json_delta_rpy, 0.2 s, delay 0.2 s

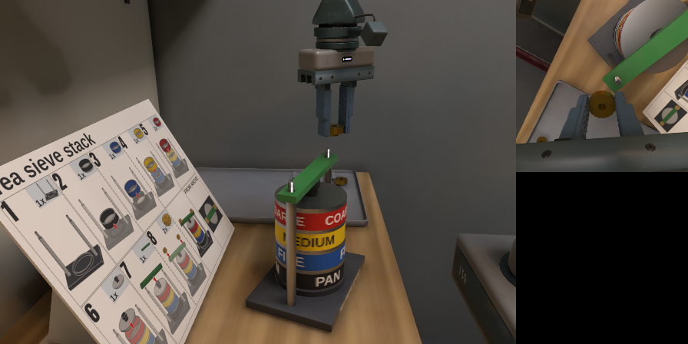R 381 -115 232, 0 0 -100, 81 59 0, 29. Base. Camera 406 553 397, 14 -93 -34, -99 -14 -3

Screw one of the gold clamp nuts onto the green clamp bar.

{"arm": {"position": {"x": -1.6, "y": 9.5, "z": -4.5}, "rotation": {"roll": -0.3, "pitch": 0.1, "yaw": 2.0}, "grip": 0.17}}
